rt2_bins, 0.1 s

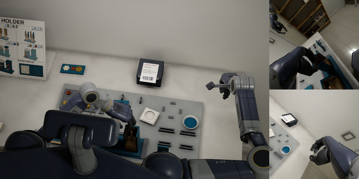R 552 -399 302, 0 0 -100, 98 18 0, 13, tips 15 33 125, 24 60 125, 6 61 125, -10 40 66, -21 39 59. L 401 -22 185, 4 -6 -100, -1 100 -6, 14, tips 14 -32 125, 24 -61 125, 6 -61 125, -10 -41 66, -22 -39 59. Base. Camera -419 -241 1621, 57 12 -81, 18 -98 -2

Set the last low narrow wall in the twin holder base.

0 128 128 128 128 128 128 220 128 128 128 128 128 128 128 128 128 128 128 128 128 128 128 128 127 129 128 128 132 215 128 129 128 128 126 128 128 127 128 128 128 128 128 128 128 128 128 128
